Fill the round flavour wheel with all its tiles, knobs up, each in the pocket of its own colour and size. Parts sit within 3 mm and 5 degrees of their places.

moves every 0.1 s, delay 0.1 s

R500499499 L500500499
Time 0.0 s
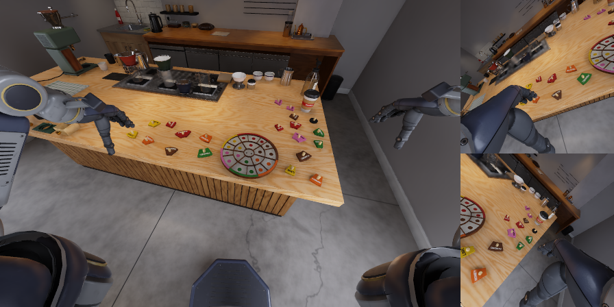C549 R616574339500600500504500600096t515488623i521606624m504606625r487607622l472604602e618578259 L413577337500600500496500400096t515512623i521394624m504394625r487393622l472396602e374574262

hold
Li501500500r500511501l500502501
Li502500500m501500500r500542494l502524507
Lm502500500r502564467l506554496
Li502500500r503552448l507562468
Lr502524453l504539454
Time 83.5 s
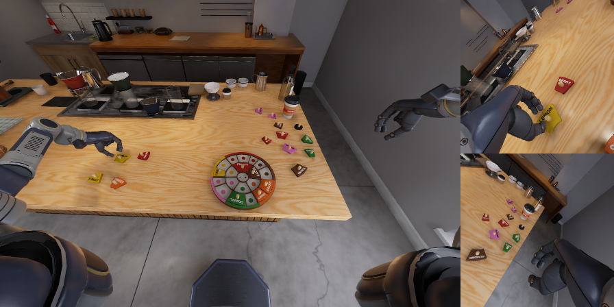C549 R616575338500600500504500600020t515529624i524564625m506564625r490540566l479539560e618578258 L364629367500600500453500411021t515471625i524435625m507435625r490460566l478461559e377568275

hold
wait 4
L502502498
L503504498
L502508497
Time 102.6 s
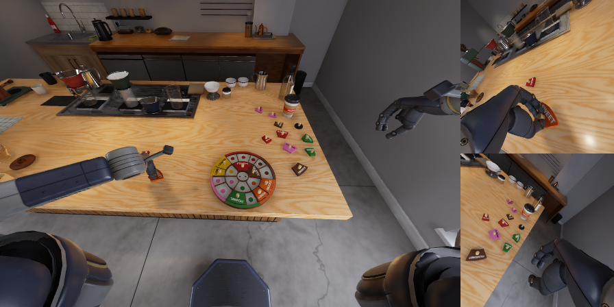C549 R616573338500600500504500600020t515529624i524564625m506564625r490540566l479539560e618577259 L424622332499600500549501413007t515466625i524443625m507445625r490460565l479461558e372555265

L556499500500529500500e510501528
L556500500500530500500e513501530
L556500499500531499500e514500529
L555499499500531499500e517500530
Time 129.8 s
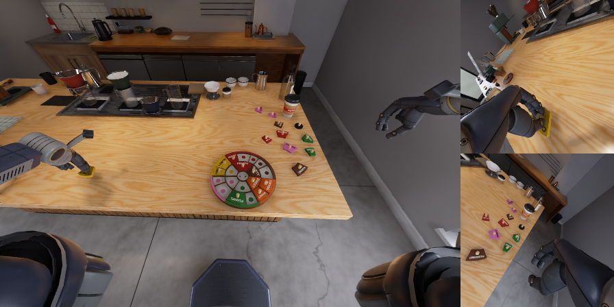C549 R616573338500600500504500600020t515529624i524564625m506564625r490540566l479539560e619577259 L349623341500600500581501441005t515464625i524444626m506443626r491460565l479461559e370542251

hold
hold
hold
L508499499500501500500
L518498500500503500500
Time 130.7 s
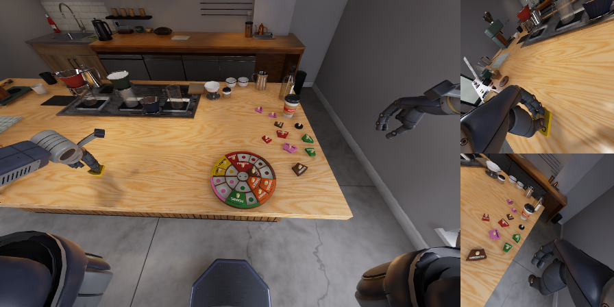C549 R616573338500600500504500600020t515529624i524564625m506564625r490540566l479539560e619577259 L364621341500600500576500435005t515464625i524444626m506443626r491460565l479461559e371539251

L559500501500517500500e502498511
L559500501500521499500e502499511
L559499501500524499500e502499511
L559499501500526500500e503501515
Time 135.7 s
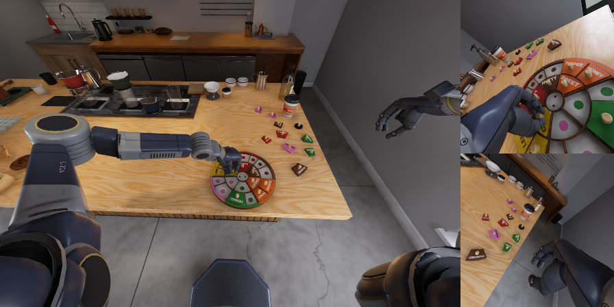C549 R616573338500600500504500600020t515529624i524564625m506564625r490540566l479539560e618577258 L499633344500600500421500439005t515464625i524444626m506443625r491460565l479461559e406554309

hold
Lt499498500
L499500499t500499500i500501500
Lt500501500i500499500m500499500
Lt500502500i500497500m500497500
Lt500504500i500496500m500496500
Lt500504500i500496500
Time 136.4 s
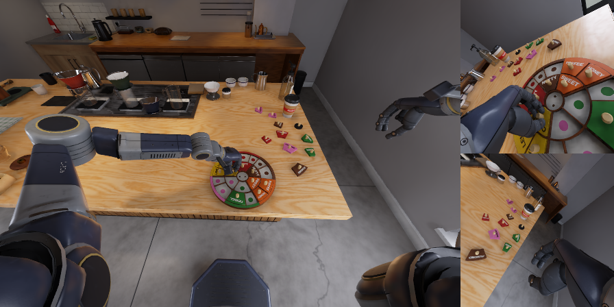C549 R616574338500600500504500600020t515529624i524564625m506564625r490540566l479539560e618577258 L499633344500600500421500439008t515465625i524442626m506441625r491460565l479461559e406555309

Lt500504500m500498500
Lt500503500
hold
Lt500502500
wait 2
R494506493 L499492499t501500500
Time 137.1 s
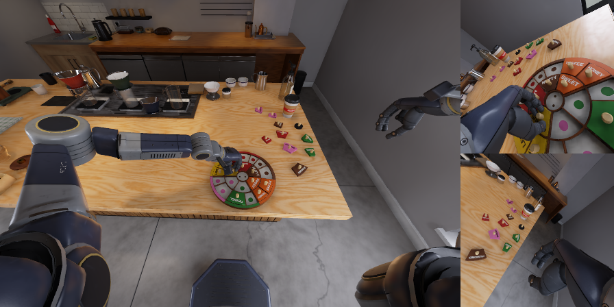C549 R616573338500600500504500600020t515529624i524564625m506564625r490540566l479539560e618577258 L499633344500600500421500439016t515470625i524439626m506439625r491460565l479461559e406555309

R487515485 L499483499t500499500
R477522473 L499472498t500498500i500499500r500500501
R467527464 L498464498l500500501e497477496
R458529463500501500500e491529470 L491460497500498500500i499499500e492474492
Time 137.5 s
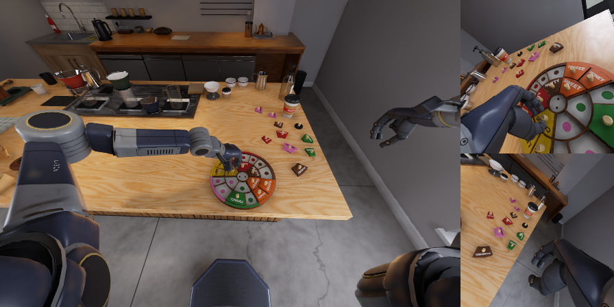C549 R610580332500600500504500600020t515529624i524564625m506564625r490540566l479539560e616584253 L499626344500600500421500439016t515469625i525439626m506439625r491460565l479461559e405551308

R453530470e490523473 L482459496500496500500i499500500e484476485
R450530489e488521492 L466460495500492500500e474476475
R451531510e487518512 L452461493500487500500e463490466
R459530531e489512525 L446461493500482500500e458510462
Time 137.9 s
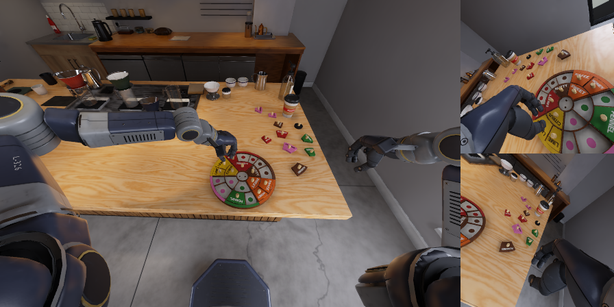C549 R591593321500600501505499600021t515529624i524564625m506564625r490540566l479539560e611596244 L491608344500600500425500433015t515468625i524438626m506438625r491460566l479461559e398539302

R470530544500501500500e490507531 L444463493500478500500e463523463
R481530549e487508531 L444472493499475500500e469517463
R489531546e484510527 L444483492499473500500
R494531532e486511514 L445492491500474500500
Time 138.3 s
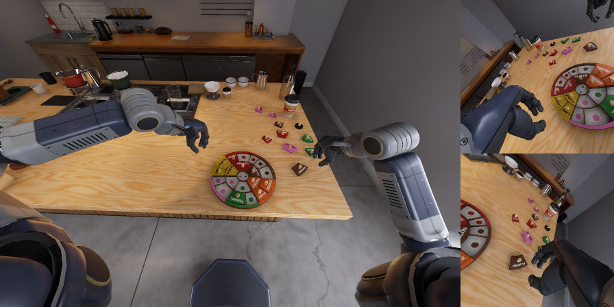C549 R578607339500600500506500600021t515529624i524564625m506564625r490540566l479539560e607601256 L467592340500600500450501413015t515468625i524438626m506439625r491460566l479461559e382544284

R498530518e489512502 L446497491500476501500
R500529507e490513494 L448499492500480501500
R500529501e490514489 L452499493500485500500
R501521500e493510491 L466500495500490500500
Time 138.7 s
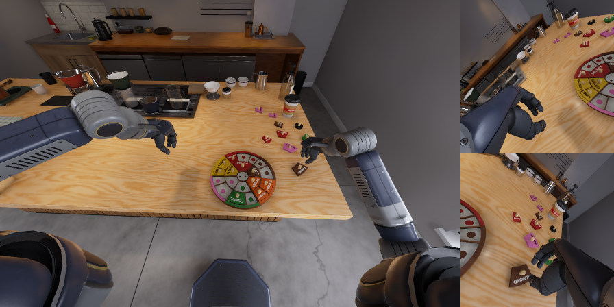C549 R575621349500600500506500600021t515529624i524564625m506564625r490540566l479539560e601606259 L442590337500600501484501401015t515468625i524438626m506439625r491460566l479461559e373542265

R501512500 L481500497500495500500
L492500498499498501500
R501501499
L501499499500500500500
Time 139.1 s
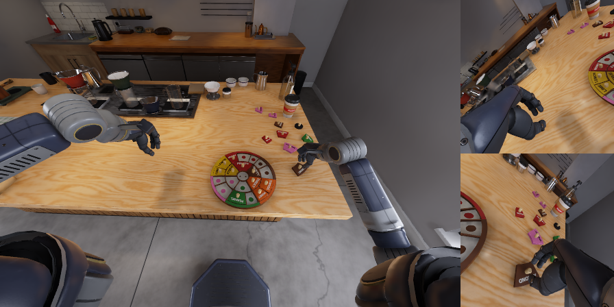C549 R576628349500600500506500600021t515529624i524564625m506564625r490540566l479539560e599609256 L432590336500600500495500400015t515468625i524438626m506439625r491460566l479461559e371543257

hold
hold
L500500499
hold
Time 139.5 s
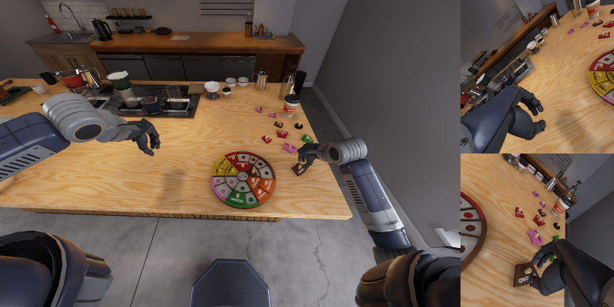C549 R576628349500600500506500600021t515529624i524564625m506564625r490540566l479539560e599609256 L432590336500600500495500400015t515468625i524438626m506438625r491460566l479461559e371543257

hold
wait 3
R500502500
R499504501
R498508501
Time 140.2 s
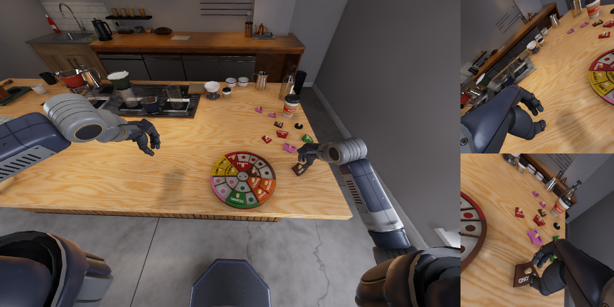C549 R576628349500600500506500600021t515529624i524564625m506564625r490540566l479539560e599609256 L432590336500600500495500400015t515468625i524438626m506438625r491460566l479461559e371543257

R498511500
R499511499
R500510499
R500507499
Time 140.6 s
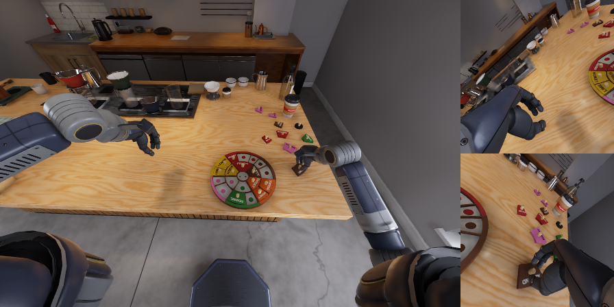C549 R575632350500600500506500600021t515529624i524564625m506564625r490540566l479539560e597611255 L432590336500600500495500400015t515468625i524438626m506439625r491460566l479461559e371543257

R501504499
R501502499
hold
hold
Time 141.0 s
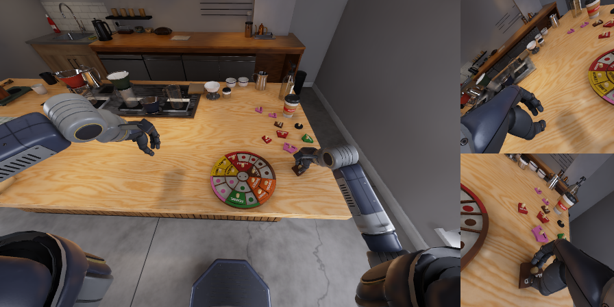C549 R575635350500600500506500600021t515529624i524564625m506564625r490540566l479539560e596612254 L432590336500600500495500400015t515468625i524438626m506439625r491460566l479461559e371543257

hold
Rt500504500i500495500m500496500
hold
Rt500504500i500495500m500496500
Rt500504500i500495500m500495500
Ri500495500
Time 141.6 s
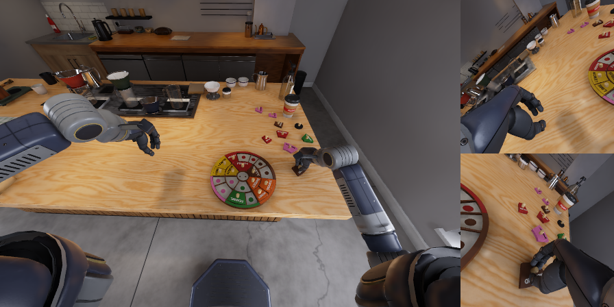C549 R575635350500600500506500600013t515533624i524560625m506561625r490540566l479539560e596612254 L432590336500600500495500400015t515468625i524438626m506438625r491460566l479461559e371543257

Rt500503500i500495500m500495500
Rt500499500i500494500m500495500
Rt500501500i500499500m501500500
Rm500501499r500500499l500500499
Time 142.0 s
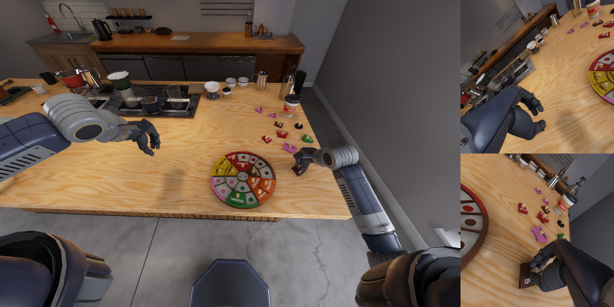C549 R575635350500600500506500600006t515534624i524555626m506556626r490540566l479539560e596612254 L432590336500600500495500400015t515468625i524438626m506438625r491460566l479461559e371543257

hold
R500498499r500500498
R500495499
R500490499l501500499
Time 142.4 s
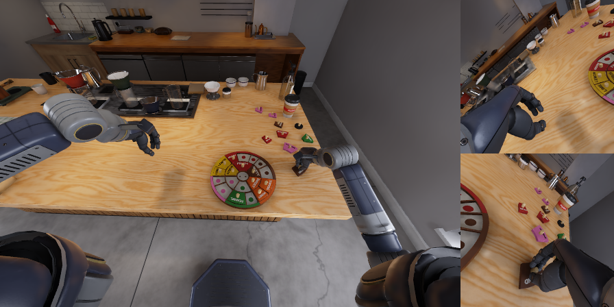C549 R575635350500600500506500600007t515534625i524556626m506557625r490540565l478539559e596612254 L432590336500600500495500400015t515468625i524438626m506438625r491460566l479461559e371543257

R500484499
R500480499
R500479499e509489509
R500482499e509489508
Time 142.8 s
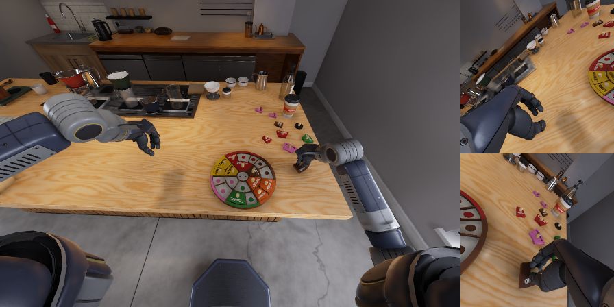C549 R575628350500600500506500600007t515534625i524556626m506557625r490540564l479539558e598610257 L432590336500600500495500400015t515468625i524438626m506439625r491460566l479461559e371543257

R500487499
R500493499i499499499
R500497499
hold
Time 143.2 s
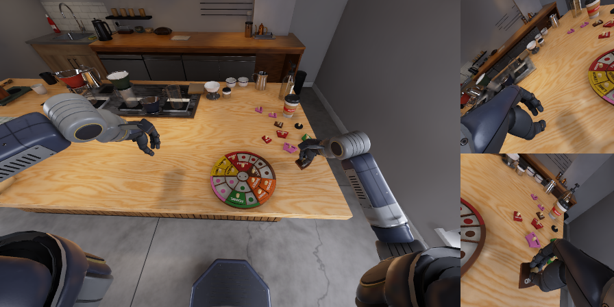C549 R575623350500600500506500600007t515534625i524556626m506557625r490540564l479539558e601606259 L432590336500600500495500400015t515468625i524438626m506438625r491460566l479461559e371543257

hold
Ri500499500
hold
hold
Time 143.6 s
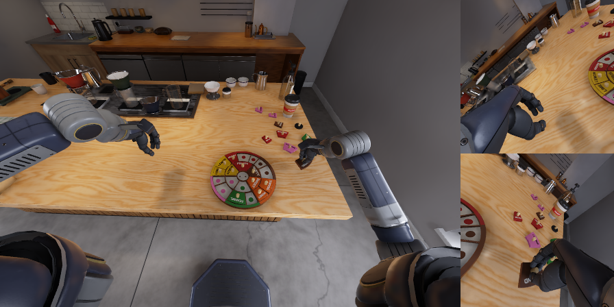C549 R575622350500600500506500600007t515534625i523556625m506557625r490540564l479539558e601606259 L432590336500600500495500400015t515468625i524438626m506439625r491460566l479461559e371543257

R501500499
hold
hold
hold
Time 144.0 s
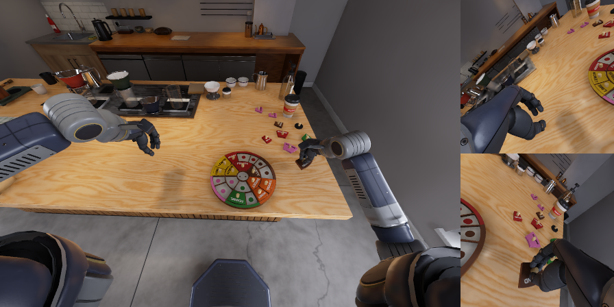C549 R575623350500600500506500600007t515534625i524556626m506557625r490540564l479539558e601606259 L432590336500600500495500400015t515468625i524438626m506438625r491460566l479461559e371543257

R496499499500496500500
R491498498500489500500
R482498495500480500500
R472498493500473500500
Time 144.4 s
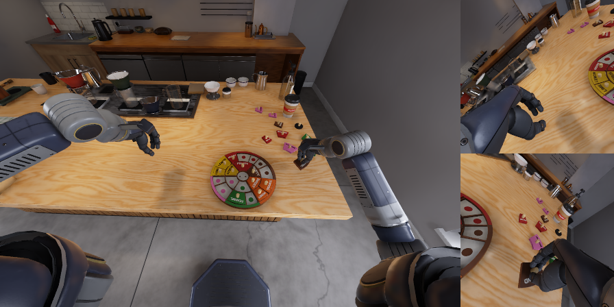C549 R572622350500600500494500600007t515534625i524556626m506557625r490540564l479539558e601606259 L432590336500600500495500400015t515468625i524438626m506439625r491460566l479461559e371543257

R462499492500470500500
R455500491500470501500e500495512
R452501491500470501500e499494515
R454502491500469500500e496495518
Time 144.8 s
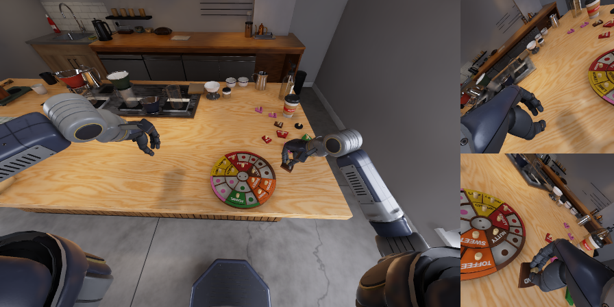C549 R554622346500600500451500587007t515534625i524556626m506557625r490540564l479539558e601604262 L432590336500600500495500400015t515468625i524438626m506438625r491460566l479461559e371543257

R460504491500469500500e495495519
R468505492500472501500e495495518
R478504495500479501500e496496513
R488503497501488501500e497497508
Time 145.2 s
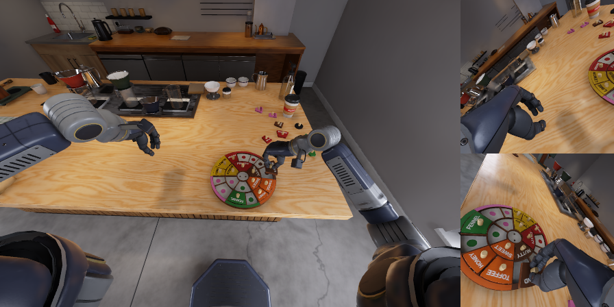C549 R538624343500600500418500557007t515534625i524556626m506557625r490540564l479539558e600602270 L432590336500600500495500400015t515468625i524438626m506439625r491460566l479461559e371543257

R496501498501495500500e499499504
hold
hold
R501499499500500501500
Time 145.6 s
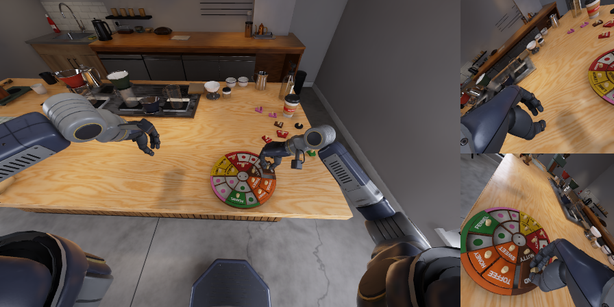C549 R536625343500600501414500551007t515534625i524556626m506557625r490540564l479539558e599601272 L432590336500600500495500400015t515468625i524438626m506438625r491460566l479461559e371543257

hold
hold
R500500499
hold
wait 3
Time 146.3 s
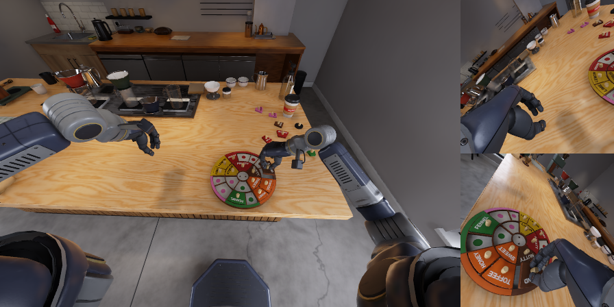C549 R536625343499600500414499551007t515534625i524556626m506557625r490540564l479539558e599601272 L432590336500600500495500400015t515468625i524438626m506439625r491460566l479461559e371543257

hold
R500501498501500498500
R499503498503501497500
R498505499503501497500
R499508498502500497500
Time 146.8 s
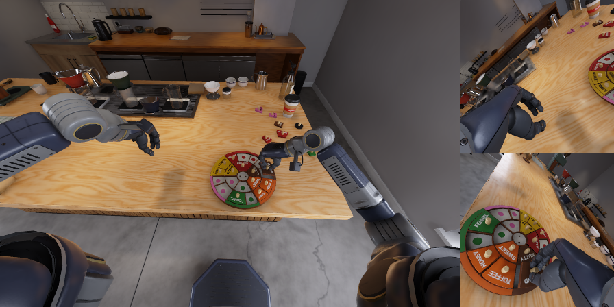C549 R535626343502600503414500551007t515534625i524556626m506557625r490540564l479539558e599602271 L432590336500600500495500400015t515468625i524438626m506438625r491460566l479461559e371543257

R499509498
R500509499
R501508499
R501507499
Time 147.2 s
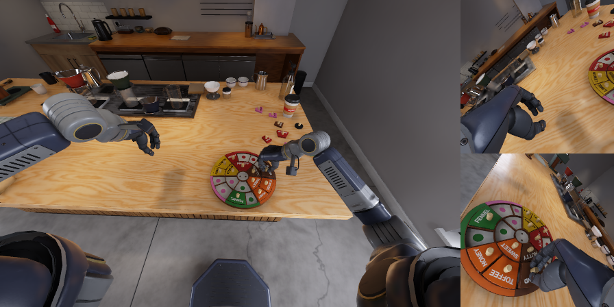C549 R535630343504600504414502551007t515534625i524556626m506557625r490540564l479539558e598603270 L432590336500600500495500400015t515468625i524438626m506439625r491460566l479461559e371543257

R501505499
R500504499
R500503499
hold
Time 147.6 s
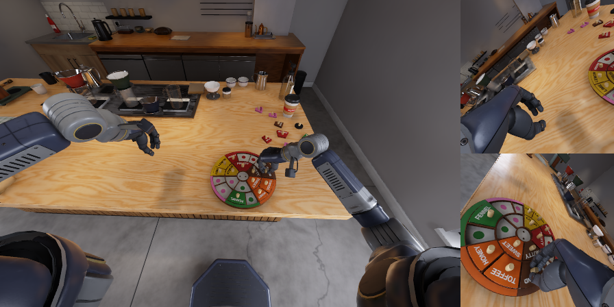C549 R535632343504600504414502551007t515534625i524555626m506557625r490540564l479539558e597605269 L432590336500600500495500400015t515468625i524438626m506438625r491460566l479461559e371543257

hold
Rt500501500
Rt501500500
Rt500498500i500502500m500502500
R501501499t500497500i500503500m500503500
Rt500497500i500504500m500504500
Rm500502500
Rt500498500i500504501
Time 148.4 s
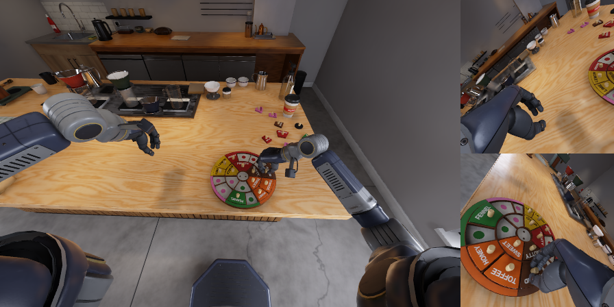C549 R535633343504600504414502551012t515532625i523557625m506560625r490540564l479539558e597605269 L432590336500600500495500400015t515468625i524438626m506438625r491460566l479461559e371543257

Rt500498500i500504501
hold
Ri501504501
Rt500501500
hold
R500501499
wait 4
R500497499t500497500i500507501m500503500
R500492499i500509501r500500501l500500501
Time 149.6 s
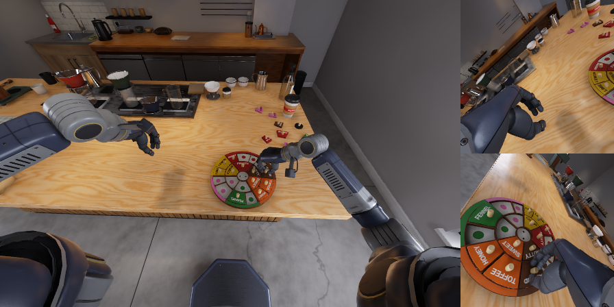C549 R535632343504600504414501551014t515531625i524560625m506561625r490540564l479539558e597605269 L432590336500600500495500400015t515468625i524438626m506438625r491460566l479461559e371543257

R500484499t500498500i500505500m500503501
R501479499501501500500i500500499m500502501
R501482502500505500500i500498499r500500501l500500501
R501488507500511500500
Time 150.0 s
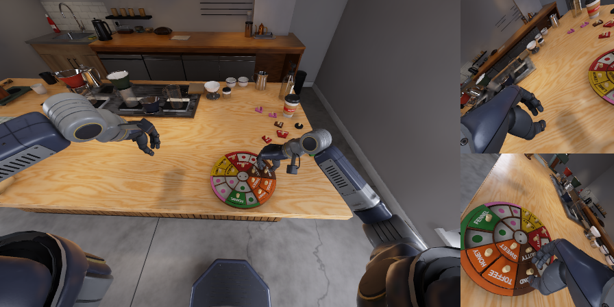C549 R535626343504600505414501552022t515528625i524566626m506564625r490540565l479539559e598603271 L432590336500600500495500400015t515468625i524438626m506438625r491460566l479461559e371543257

R504494518500520501500i500499500e499494509
R506497530499527501500
R507499541499530501500
R509500549500531501500
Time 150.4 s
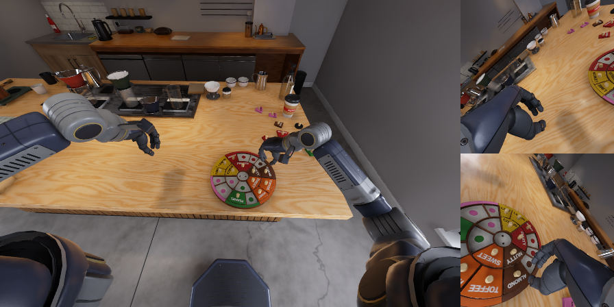C549 R537623352504600502432502574022t515528625i524565625m506564626r490540566l478539560e598600276 L432590336500600500495500400015t515468625i524438626m506439625r491460566l479461559e371543257

R510500555501531501500
R510500558501531501500e479484533
R510501556501531501500e477481533
R510503552501531501500e472482532
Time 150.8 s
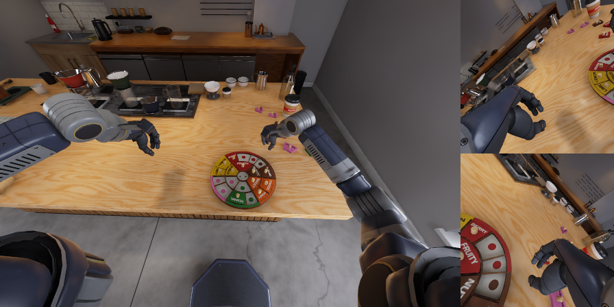C549 R541624375503600499474501596021t515528625i524565625m506564626r490540566l478539560e590595289 L432590336500600500495500400015t515468625i524438626m506439625r491460566l479461559e371543257

R508506543502531501500e470486527
R507507533502530501500e471487523
R505506521502522501500
R503504511501513500500
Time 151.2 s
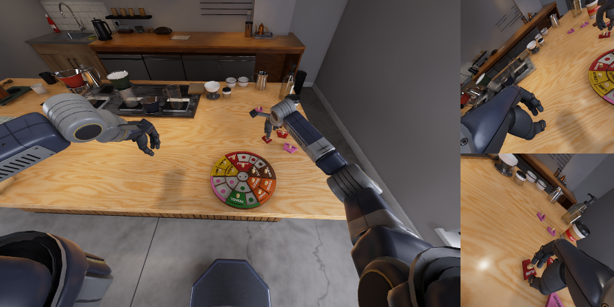C549 R544626395500600499520501598021t515528625i524565625m506564626r490540566l478539560e578588301 L432590336500600500495500400015t515468625i524438626m506438625r491460566l479461559e371543257

R502503503501506500500
hold
hold
R501499499
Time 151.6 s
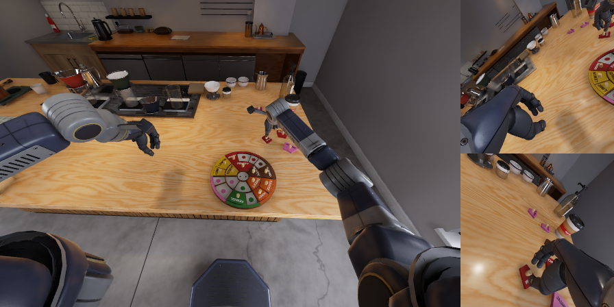C549 R545627398500600501532499595021t515528625i524565625m506564626r490540566l478539560e574587303 L432590336500600500495500400015t515468625i524438626m506438625r491460566l479461559e371543257

hold
hold
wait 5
R501502499
R501505499
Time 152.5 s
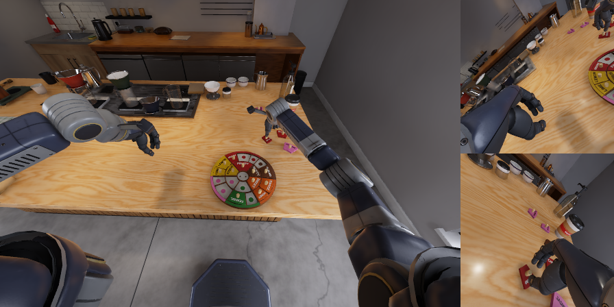C549 R545627398500600501532499595021t515528625i524565625m506564626r490540566l478539560e574586303 L432590336500600500495500400015t515468625i524438626m506439625r491460566l479461559e371543257

R501508498
R501511498
R501511498
R500510499
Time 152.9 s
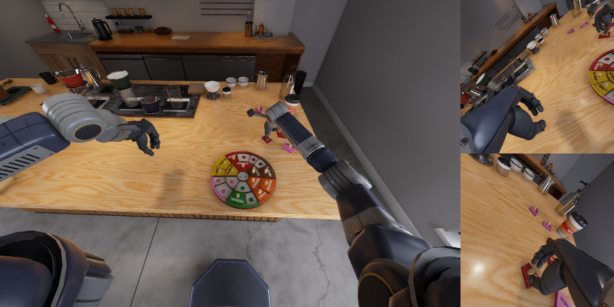C549 R545632398500600501532500595021t515528625i524565625m506564626r490540566l478539560e574588303 L432590336500600500495500400015t515468625i524438626m506438625r491460566l479461559e371543257

R501507499
R501504498
hold
hold
